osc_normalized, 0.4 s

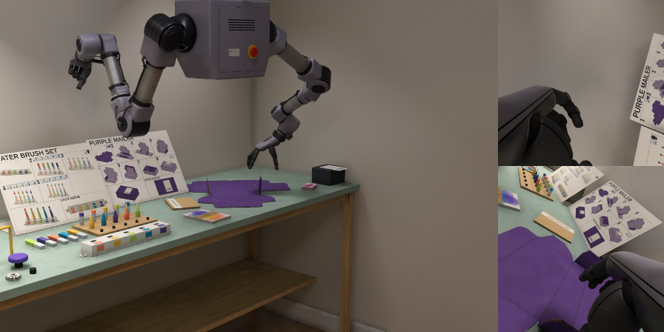R 281 -513 122, 4 5 -100, 65 75 7, 96, tips 15 -12 123, 26 106 124, 5 106 126, -16 106 122, -40 102 103. L 520 236 496, 37 11 -92, -78 58 -24, 26, tips 15 -18 108, 23 -75 110, 5 -44 75, -11 -40 66, -27 -38 60. Base. Camera -1648 1605 693, 68 -71 -19, -72 -69 0

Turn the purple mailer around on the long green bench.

[0.028, 0.010, -0.230, 0.000, 0.000, 0.000, -0.80, -0.001, 0.062, 0.011, -0.010, -0.054, 0.008, 0.000, -0.031, -0.001, 0.000, -0.034, 0.002, 0.007, -0.015, 0.012, 0.000, 0.000, 0.000, 0.000, 0.000, 0.000, 0.46, 0.000, 0.000, 0.000, 0.000, 0.000, 0.000, 0.000, 0.000, 0.000, 0.000, 0.000, 0.000, 0.000, 0.000, 0.000, 0.000, 0.000, 0.000]
